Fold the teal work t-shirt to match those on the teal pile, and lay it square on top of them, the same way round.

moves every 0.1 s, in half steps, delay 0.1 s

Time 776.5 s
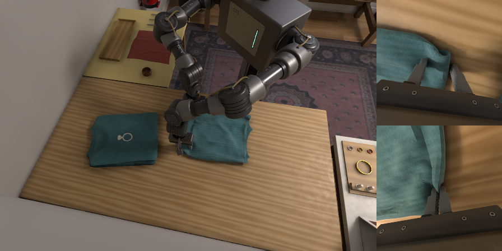C563 R501751397510599496405511528004e467659449 L486753348511599497403511523051e533658352

hold
hold
hold
hold
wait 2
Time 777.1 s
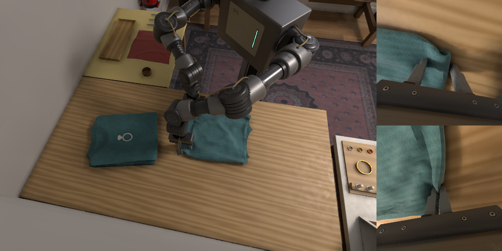C563 R501751397510599497405511528004e467659449 L486753348510599497403511524051e534658352

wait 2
L500506500
hold
L500506500500500500495
L503504499
L503506499500500500491
L504506497
L505506498502500501492
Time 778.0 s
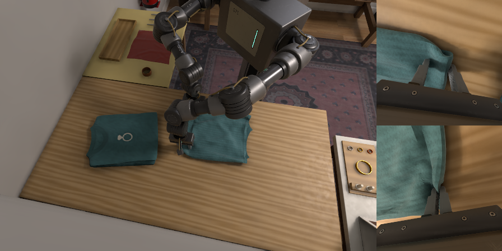C563 R501751397510599497405511528004e467659449 L486753348511599497403511523041e534658352

L505504498
L505506498499500502494
L505506498
L505506498500500500493
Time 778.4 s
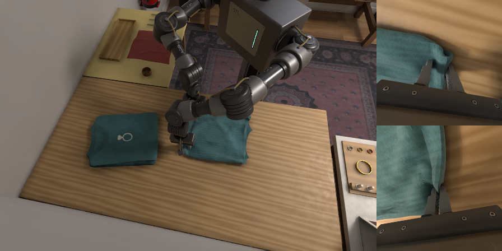C563 R501751397510599497405511528004e467659449 L487753348511599498403511523030e535658351

L505506498
L505506498502500501493
L507506499
L507506499500500500493
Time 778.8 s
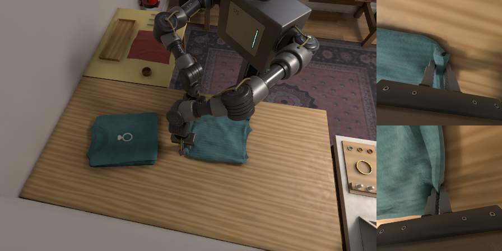C563 R501751397510599497405511528004e467659449 L488753347511599497403511523019e536657350

L507506499500500500500
L505506498500500500493
L506506496500500500493
L506506496500500500495
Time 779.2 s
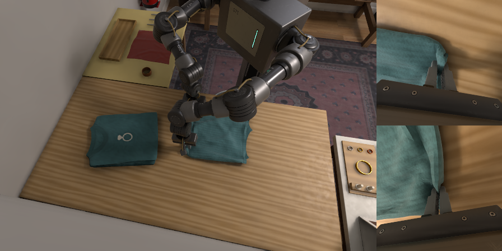C563 R501751397510599496405511528004e467659449 L489752347510599497403511523009e537657348

L504506497500500500495
hold
hold
hold
R500494500 L503498499
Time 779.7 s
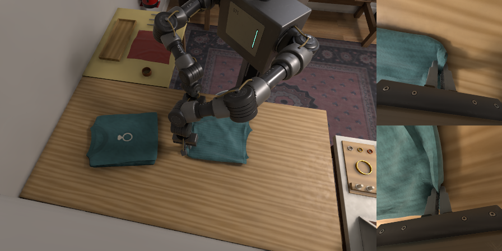C563 R501751397510599497405511528004e467659449 L490752347510599497403511523008e538657348

R500486500499500502500 L503490499501500503500
R500476500501500503500 L501480498
R500472500501500503500 L500472500500500504500
R500464500500500504500 L500462500500500504500
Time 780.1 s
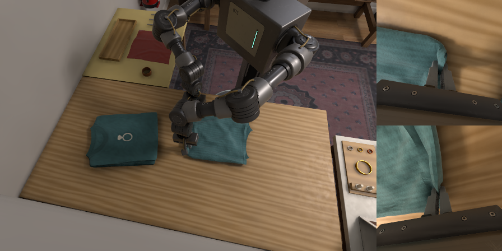C563 R501747397509600497404510528004e467657449 L490750347509600498403509524008e539655346

R500458500499500506500 L500456500499500506500
R502452501499500506500 L500450500501500507500
R502446501501500507500 L500444500500500509500
R500440500501500507500e516436499 L500438500500500509500
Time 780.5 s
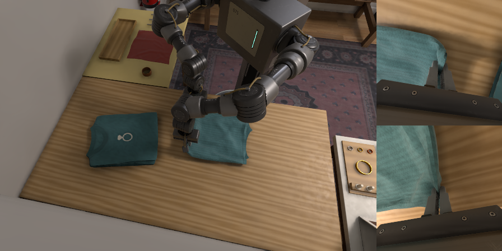C563 R501739397506600496404507528004e468651449 L490742347505600497403505524007e543649344

R501436498501498507500e525418499 L500434500500500509500
R500432500500500509500 L499430502501498512500
R499432502500500509500 L499430502501498512500
R495432502501500512500e530420508 L496430500500500513500
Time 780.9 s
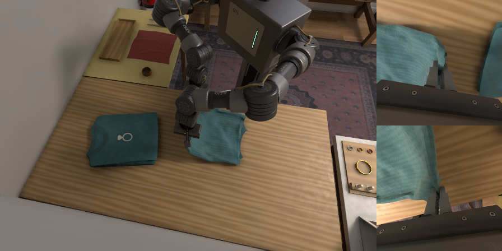C563 R501725397499600496404500528004e472638449 L490727347497600497403498523007e549641340

R489432499501498512500e535414511 L491430500500500513500
R487432500501498512500 L488430501500498513500
R486432502501498512500 L486432502500498513500
R480432504501498512500e535428520 L483432503500498513500
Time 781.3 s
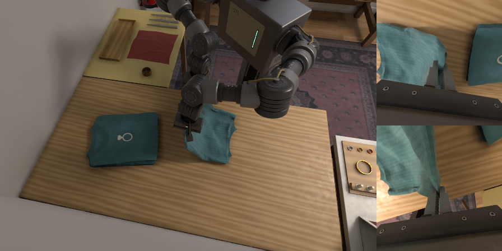C563 R499711397492600496404493527004e477624451 L488712347488599497403489522007e555633338

R479434503500498513500e540424522 L481434502499498515500e525456504
R479434503500498513500e538432521 L481432502501498516500
R479436503500498513500 L481434502501498516500
R474436503501498512500 L479436503501498516500
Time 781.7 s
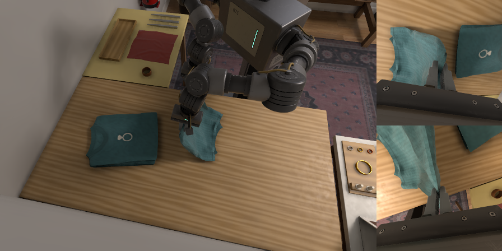C563 R496699397484599496405486526004e484611454 L485700347479598497404480521007e560625339

R468436502501496512500e538446523 L474436503501498516500
R465438503500496513500e546442525 L470438503501498516500
R464440505502496514500e545448522 L470438503501496516500
R462444504502496514500 L468444502500496518500
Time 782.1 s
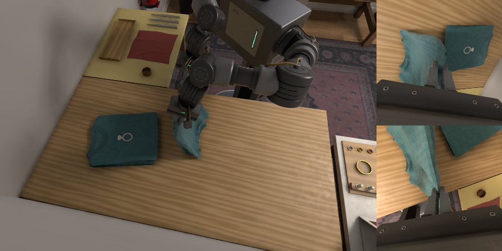C563 R489684398475597496406476524004e490601458 L479685347467594497407468520007e563620340

R458452504500496513500 L465450503500496518500
R456462503500496513500 L462460501501498516500
R455470505501496512500 L462468504502498514500
R457474505501496512500 L462476504500496513500
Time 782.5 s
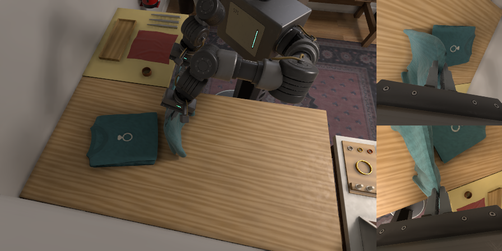C563 R480674398466594496408468521004e495595461 L472675348457590497411458518007e563617341

R458478504502496510500 L464478505501496512500
R462484504502496510500 L467484504502496510500
R465488503501498507500 L472486502502498510500
R470490503501498507500 L475490501500498509500
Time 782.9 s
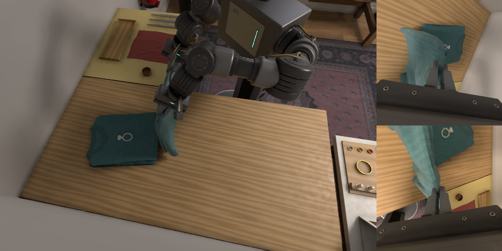C563 R473670399461592496409463518004e496594463 L466671348451587496413452515007e561617343

R477492502 L481492502
R487496503 L489496504501498503500
hold
hold
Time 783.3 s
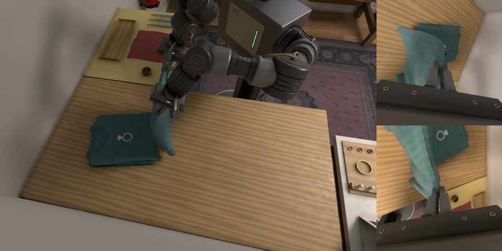C563 R468668399459591496410460518004e496593463 L462669349448585496415449514007e559617344

L501502498
hold
hold
hold
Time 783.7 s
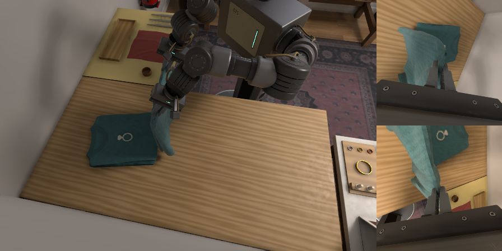C563 R468668399458591496410460518004e496593463 L462669348448585496415449514007e559617344

R501502503 L501500503
hold
hold
hold
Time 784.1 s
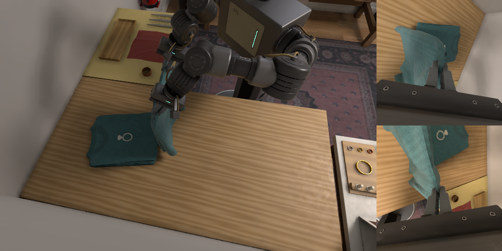C563 R468669399459591496410460518004e496593463 L462669349448585496415449514007e559617344

hold
hold
hold
hold
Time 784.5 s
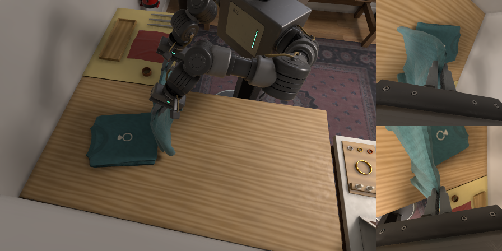C563 R468668399459591496410460518004e496593463 L462669349448585496415449514007e559617344

hold
hold
hold
hold
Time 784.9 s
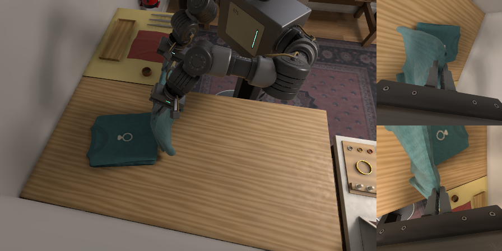C563 R468668399459591496410460518004e496593463 L462669349448585496415449514007e559617344

hold
hold
hold
hold
hold
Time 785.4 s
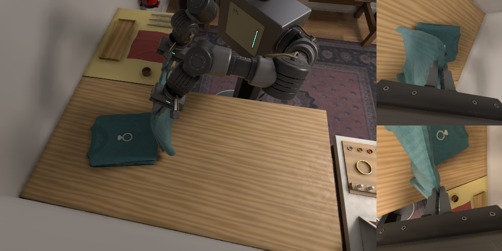C563 R468669399459591496410460518004e496593463 L462669349448585496415449514007e559617344

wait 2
R495498502501498503500 L497498501499500502500
R489494504 L492492503
R483488503500498504500 L486486502500500504500
R479486503500498504500 L481484502500498504500
R474484503502498505500 L476484504501498507500
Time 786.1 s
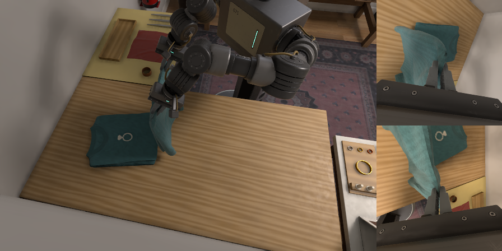C563 R466667399457590496411458516004e496593464 L461668349447585496416448514007e558617344

R470484503502498505500 L473482505501498507500
R464486505501498507500 L470484503501498507500
R457488505501496507500 L465488503501496507500
R450494506502496510500 L457494505502496510500
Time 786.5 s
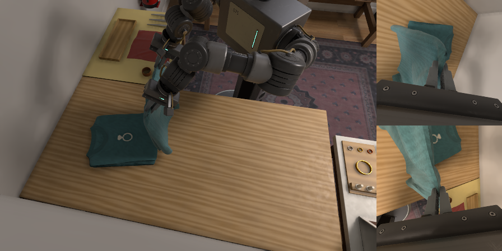C563 R461664400455589496412456515004e496592464 L456664349444583496418445513007e556616347

R442496505502496510500 L451496505503496513500
R438498503502494510500 L447498503502496514500
R436498504504494511500 L447498503502496514500
R434498507503494513500 L444498505502496514500
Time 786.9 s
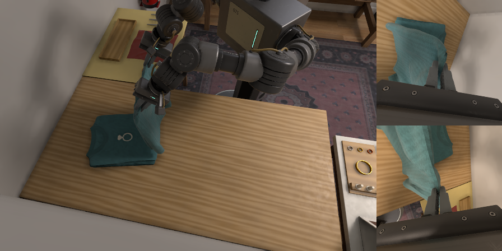C563 R451662400450586496414450512004e494593465 L447663350439579496421439510007e550618350

R431498508503494513500e477512502 L441496506502496514500
R429498507503494513500e474514503 L441500506503496513500
R426500505503494513500 L438500507502494514500
R426500505504494515500 L435500505504494515500
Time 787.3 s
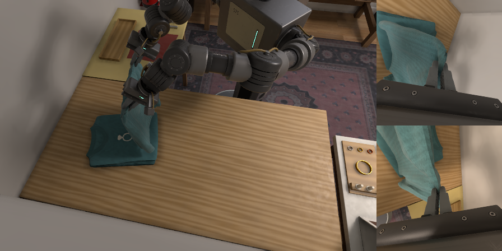C563 R436662402443582495418443507004e489596465 L434662351431573495427432506007e544622354

R426500505504494515500e470520501 L435500505504494515500
R425498507504494513500e468524502 L437498505504496515500
R422498508504494513500e466526501 L437500506503496517500
R425500507504494513500e470526501 L437500505504496515500
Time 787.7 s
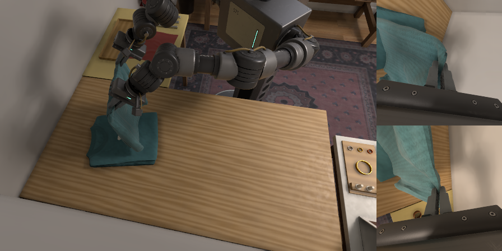C563 R421661402436577495423436502004e483601465 L421662352425566494434425502007e535626361

R433502505503494513500e475522501 L442502505504494515500
R439500505503496513500e478522500 L449500504503494513500
R446498505504496511500e478524500 L455500505503496513500
R455500505503496508500 L461498503502496510500e457528573
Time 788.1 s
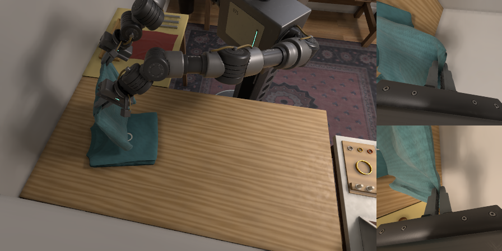C563 R406661403430571494429430498004e477606464 L409662352419559493441419498007e526633371

R460502505503496508500 L463502502502496510500e462536572
R465500503501496507500e487514500 L468498502500498509500e471536553
R474500503502498505500e487514500 L478498505501498507500e485528526
R486500502 L489500504
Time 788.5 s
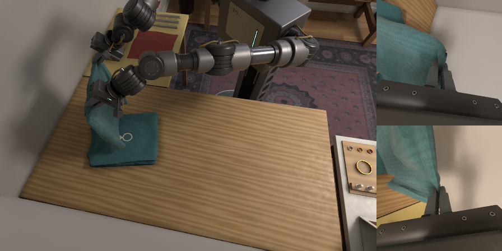C563 R397661404427568493433426494004e473610464 L402661353416554492446416496007e519640383

hold
hold
hold
hold
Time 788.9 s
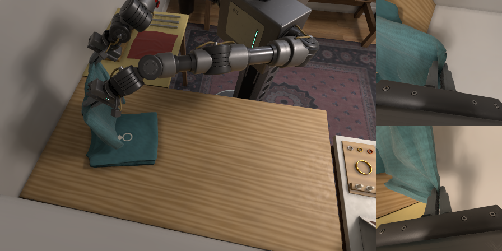C563 R395661404426567493433426494004e472612464 L400661353415553492448415496007e518642385

hold
hold
L504502497
hold
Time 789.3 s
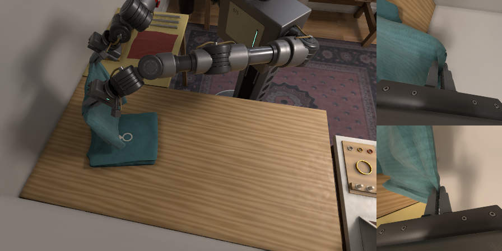C563 R395661404426567493433426494004e472612464 L400661353415553492448415496007e518642385

hold
hold
hold
hold
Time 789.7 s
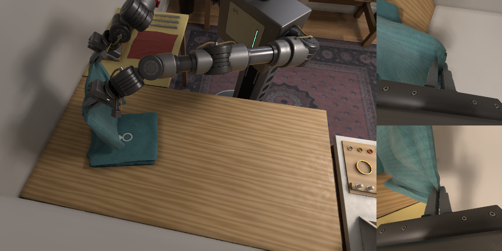C563 R395661404426567493433426494004e472612464 L400661353415553492448415496007e518642384

hold
hold
hold
B504500499
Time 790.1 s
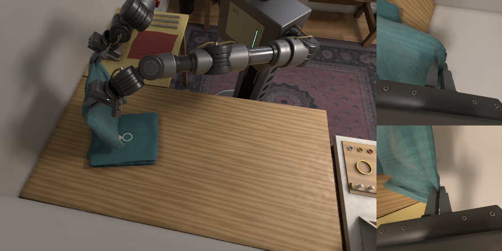C563 R395661404426567493433426494004e472612464 L400662353415553492448415496007e518642384

B514500498
B527500496
B539500494
B549500492
